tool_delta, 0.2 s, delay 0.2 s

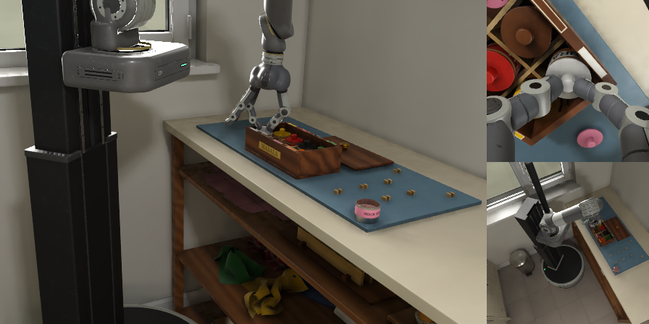R 78 420 1525, -6 100 0, -96 -6 27, 9, tips 0 -17 175, 30 101 174, 0 15 177, -30 99 175. Base. Camera 516, 1 33 94, 100 -4 0

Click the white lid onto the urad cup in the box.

R500500512501500500491t500515494i500506496m500477490r500500500
